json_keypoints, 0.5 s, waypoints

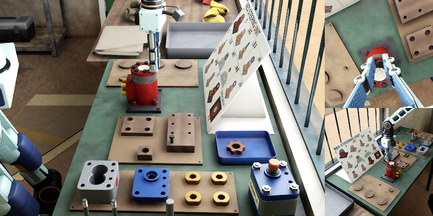R 516 28 969, 0 1 -100, -39 -92 -1, 19. Base. Camera 314 -1095 1527, 16 83 -53, 98 -21 -2
{"arm": {"points": [515.8, 27.0, 1088.8, 523.1, 45.9, 968.9, 507.9, 9.9, 968.7]}, "base": [0.0, 0.0, 0.000]}

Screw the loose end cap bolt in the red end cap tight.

{"arm": {"points": [513.9, 34.9, 1088.9, 499.7, 48.5, 969.0, 527.1, 20.8, 968.9]}, "base": [-0.1, 0.1, 0.000]}
